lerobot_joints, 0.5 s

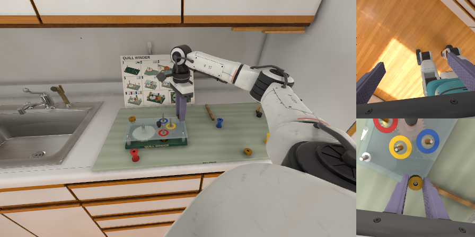R joints 88 72 -77 82 -92 100 -52, 459 -504 80, 0 0 -100, 88 -48 0, 29. L joints 141 48 -105 118 131 -97 67, 319 192 245, 0 0 -100, 0 -100 0, 128. Torso joints 387. Base. Head -51 35. Camera 125 -69 448, 51 -64 -57, -78 -62 0
{"right_j1.pos": 87.8, "right_j2.pos": 72.3, "right_j3.pos": -77.5, "right_j4.pos": 81.5, "right_j5.pos": -92.2, "right_j6.pos": 100.0, "right_j7.pos": -52.2, "right_grip.pos": 22, "left_j1.pos": 141.3, "left_j2.pos": 48.4, "left_j3.pos": -104.6, "left_j4.pos": 117.8, "left_j5.pos": 130.8, "left_j6.pos": -96.7, "left_j7.pos": 67.5, "left_grip.pos": 100, "t1.pos": 386.9, "forward.pos": 0.0, "left.pos": 0.0, "turn_left.pos": 0.0, "pan.pos": -51.4, "tilt.pos": 34.9}

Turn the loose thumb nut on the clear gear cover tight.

{"right_j1.pos": 86.0, "right_j2.pos": 72.1, "right_j3.pos": -75.2, "right_j4.pos": 81.6, "right_j5.pos": -93.0, "right_j6.pos": 100.6, "right_j7.pos": 7.2, "right_grip.pos": 0, "left_j1.pos": 141.2, "left_j2.pos": 48.5, "left_j3.pos": -104.7, "left_j4.pos": 118.0, "left_j5.pos": 130.7, "left_j6.pos": -96.6, "left_j7.pos": 67.5, "left_grip.pos": 100, "t1.pos": 386.9, "forward.pos": 0.0, "left.pos": 0.0, "turn_left.pos": 0.0, "pan.pos": -51.4, "tilt.pos": 34.9}
